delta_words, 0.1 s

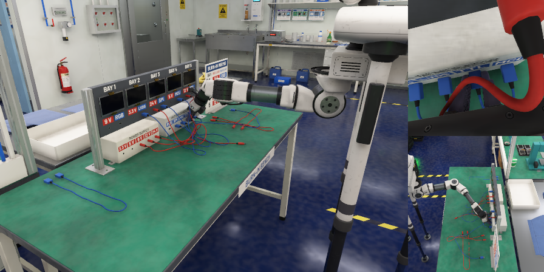R -84 541 1502, -46 84 29, 51 -2 86, 19. Base. Camera 587, 0 39 92, 100 1 0

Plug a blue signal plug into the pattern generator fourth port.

R down 2 tipaway 0 close 9 B500500500
